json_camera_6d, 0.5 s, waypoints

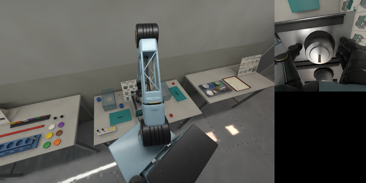R 32 84 1131, -1 62 79, -10 -78 61, 121, tips 0 -73 176, 30 70 178, 0 71 178, -30 70 178. Base. Camera 1157, 0 -63 -78
{"arm": {"position": [0.032, 0.084, 1.131], "rotation": [-0.995, 0.070, -0.069, -0.098, -0.784, 0.613], "gripper": 0.121, "thumb": [0.000, -0.073, 0.176], "index": [0.030, 0.070, 0.178], "middle": [0.000, 0.071, 0.178], "ring": [-0.030, 0.070, 0.178]}, "base": [0.000, 0.000, 0.000]}

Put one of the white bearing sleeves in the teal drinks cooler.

{"arm": {"position": [0.034, 0.063, 1.105], "rotation": [-0.995, 0.069, -0.069, -0.097, -0.786, 0.611], "gripper": 0.121, "thumb": [0.000, -0.073, 0.176], "index": [0.030, 0.071, 0.178], "middle": [0.000, 0.071, 0.178], "ring": [-0.030, 0.070, 0.178]}, "base": [0.000, 0.000, 0.000]}
